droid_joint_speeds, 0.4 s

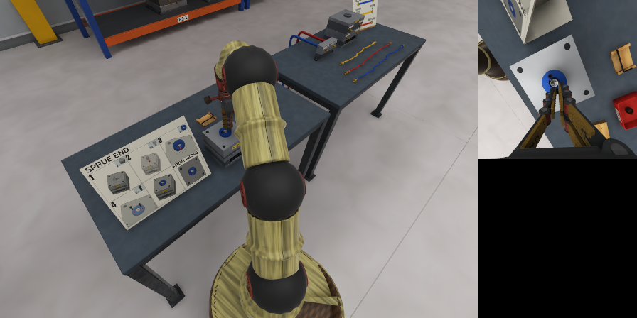R joints 38 30 22 72 0 55 82, 574 -419 169, 0 -1 -100, 87 -49 1, 5. Torso joints 244. Camera 28 129 909, 41 -46 -79, -75 -66 0

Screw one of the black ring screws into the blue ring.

[-0.01, 0.02, -0.01, -0.02, -0.01, 0.03, 2.06, 1.00, 0.000]
